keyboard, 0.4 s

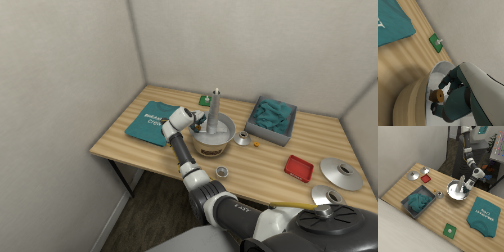R 46 604 577, 35 93 6, 17 -13 98, 18, tips 15 23 124, 15 70 125, 6 43 73, -9 40 65, -22 39 59. Base. Head -23 46. Camera 750, 0 72 70, 100 0 0

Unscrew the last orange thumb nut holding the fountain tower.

> r1 w1 i2 e32 j4 x5 thumb 0 3 0 index 1 -5 0 middle 0 0 2
